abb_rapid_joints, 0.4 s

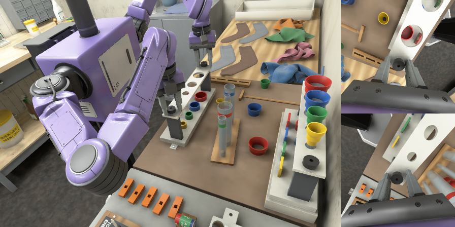R joints 81 40 113 131 -32 -138 -164, 336 -93 152, 0 -1 -100, 80 60 0, 38. L joints 160 44 31 131 -32 -78 173, 376 202 151, 0 0 -100, -99 -12 0, 38. Torso joints 719. Base. Camera 578 -599 583, -35 70 -63, 93 32 -16
T_ROB_R: MoveAbsJ [80.6,39.8,113.1,130.9,-31.8,-138.0,-164.2], vmax, fine, tool0;
T_ROB_R: g_MoveTo 37.5;
T_ROB_L: MoveAbsJ [159.6,44.4,31.1,130.5,-32.3,-78.2,172.8], vmax, fine, tool0;
T_ROB_L: g_MoveTo 37.5;
Set_torso [719.3];
Set_base [0.0,0.0,0.0];

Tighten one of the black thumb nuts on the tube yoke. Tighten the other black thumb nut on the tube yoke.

T_ROB_R: MoveAbsJ [80.5,39.9,113.1,130.9,-31.8,-138.0,-164.3], vmax, fine, tool0;
T_ROB_R: g_MoveTo 16.3;
T_ROB_L: MoveAbsJ [159.5,44.6,31.1,130.6,-32.4,-78.2,172.9], vmax, fine, tool0;
T_ROB_L: g_MoveTo 16.2;
Set_base [0.1,0.0,0.0];
